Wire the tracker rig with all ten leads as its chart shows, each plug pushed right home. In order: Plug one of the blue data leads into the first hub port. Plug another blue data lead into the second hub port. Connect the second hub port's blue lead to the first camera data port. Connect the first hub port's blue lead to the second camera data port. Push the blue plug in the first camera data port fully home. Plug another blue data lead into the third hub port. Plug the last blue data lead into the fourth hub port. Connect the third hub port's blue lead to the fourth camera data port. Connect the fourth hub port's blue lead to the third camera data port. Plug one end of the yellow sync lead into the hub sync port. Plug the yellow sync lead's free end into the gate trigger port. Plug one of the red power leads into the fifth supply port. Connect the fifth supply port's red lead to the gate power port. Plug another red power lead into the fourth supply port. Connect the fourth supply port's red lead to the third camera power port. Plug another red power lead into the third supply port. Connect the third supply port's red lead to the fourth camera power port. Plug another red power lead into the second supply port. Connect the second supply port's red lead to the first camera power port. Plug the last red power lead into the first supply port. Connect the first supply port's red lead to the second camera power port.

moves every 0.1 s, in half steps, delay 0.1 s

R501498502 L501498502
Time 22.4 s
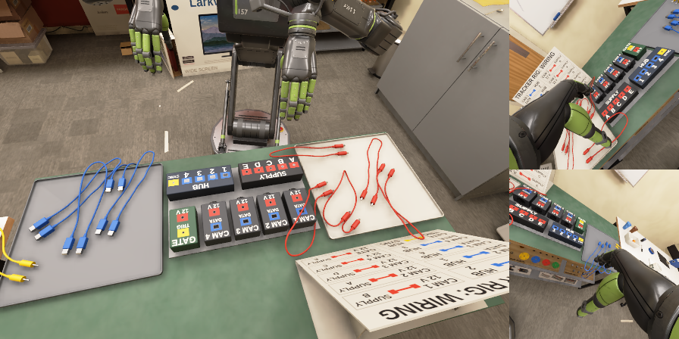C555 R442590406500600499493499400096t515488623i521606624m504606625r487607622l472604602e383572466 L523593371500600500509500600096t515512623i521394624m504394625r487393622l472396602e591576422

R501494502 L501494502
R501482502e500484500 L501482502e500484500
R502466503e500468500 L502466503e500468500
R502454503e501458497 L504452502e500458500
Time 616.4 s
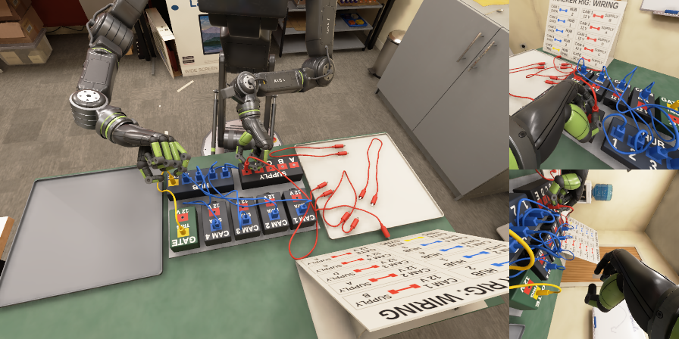C555 R462605316536551422592467521011t517529606i517566608m506544574r490540566l479539560e406585419 L500633345466575443416503555002t518467607i519444609m507455563r490457556l478458551e558612430

hold
hold
L501498502
hold
hold
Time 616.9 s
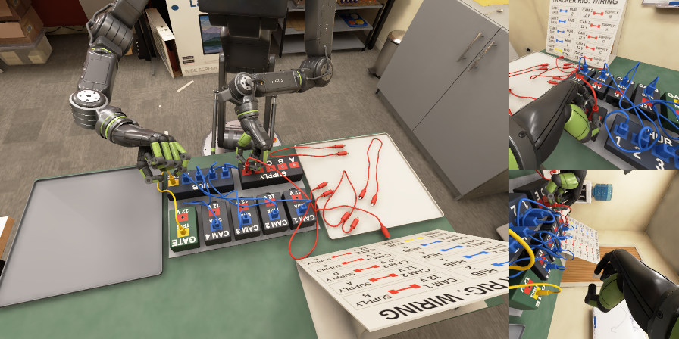C555 R462605316536551422592467521011t517529606i517566608m506544574r490540566l479539560e406585419 L501634346469578446416505554002t518467607i519444609m507455563r490457556l478458551e556612429

L501500502
L501502502
L501506502
L501508502
L502506503502498499500
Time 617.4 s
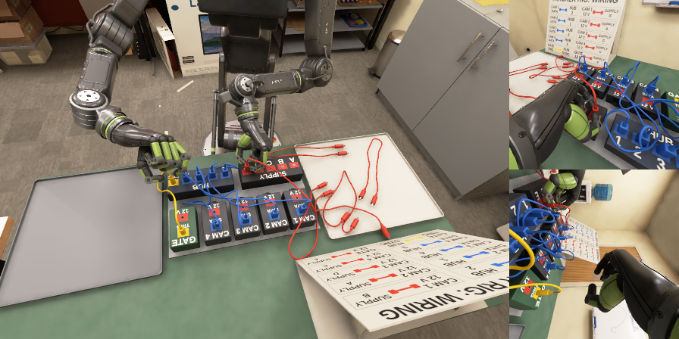C555 R462605316536551422592467521011t517529606i517566608m506544574r490540566l479539560e406585419 L501636346469578446416505554002t518467607i519444610m507455563r490457556l478458551e556612429

L502506503t500493496i502511494
L503504501500500500500t500492495i502512492
Lt500490494i502514491
L503502501t500489494i501515491
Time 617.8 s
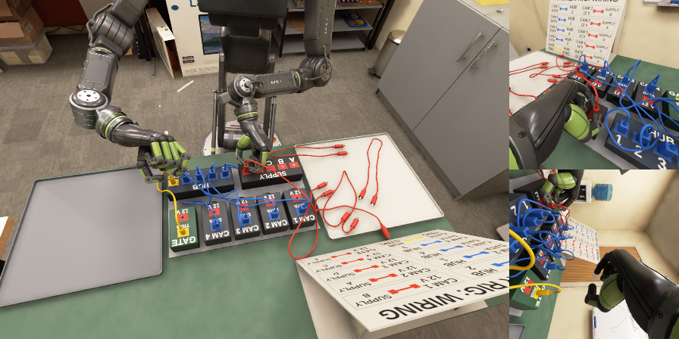C555 R461605316536551422592467521011t517529606i517566608m506544574r490540566l479539560e406585419 L500636346470579446416505554002t519467607i521444609m507455563r490457556l478458551e556612430

Lt500488493i501516490
Lt501487492i504517489
hold
Lt501485491i504518488
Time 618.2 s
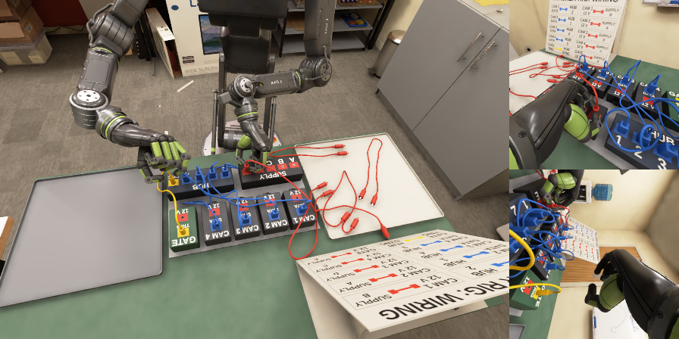C555 R462605316536551422592467521011t517529606i517566608m506544574r490540566l479539560e406585419 L501636346470578446416505554002t518467607i518444609m507455563r490457556l478458551e556612430

L502504503501500497500t502478485i506524481
L502506503t502476483i506525479
L502510503500500496500t502475482i506526478
L503514505499500494500
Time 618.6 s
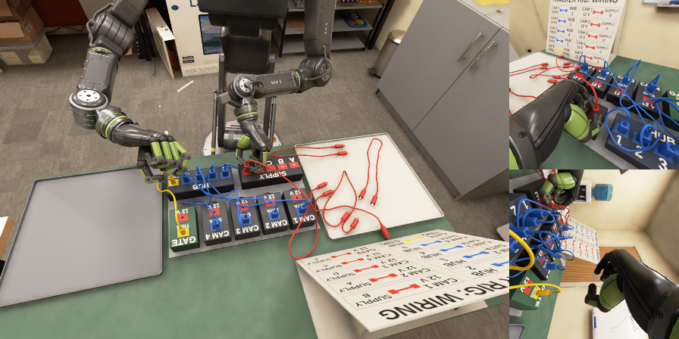C555 R462605316536551422592467521011t517529606i517566608m506544574r490540566l479539560e406585419 L500636346471579446416507554002t519467607i519444610m507455563r490457556l478458551e556612430

L505518504499500494500i506527478
L505522504500500493500
L506526506500498493500
L506528506501498494500
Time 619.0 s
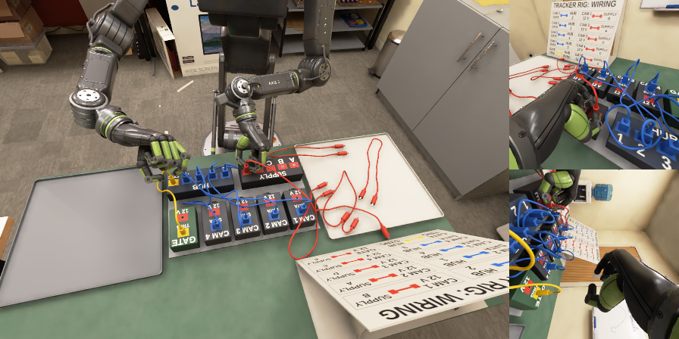C555 R461605316536551422592467521011t517529606i517566608m506544574r490540566l479539560e406585419 L501638347475579444417511554001t519466607i519444610m507455563r490457556l478458551e555612430

L505522504500500496500
L505524504501500494500
hold
L507522503
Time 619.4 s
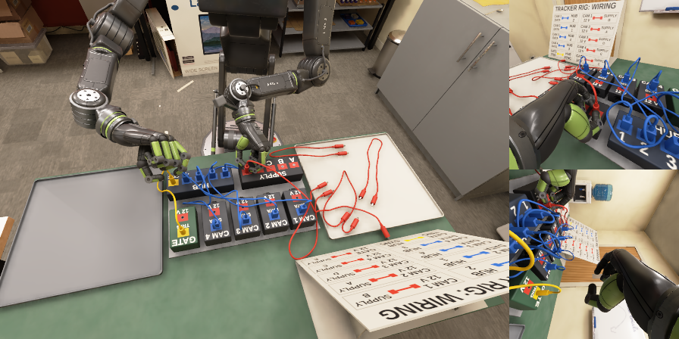C555 R462605316536551422592467521011t517529606i517566608m506544574r490540566l479539560e406585419 L501639347476579443417514554001t521465606i518443610m507455563r490457556l478458551e555613430

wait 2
L506506501502500499500
L504494502500500500500
L504492502e504496495
L504492502
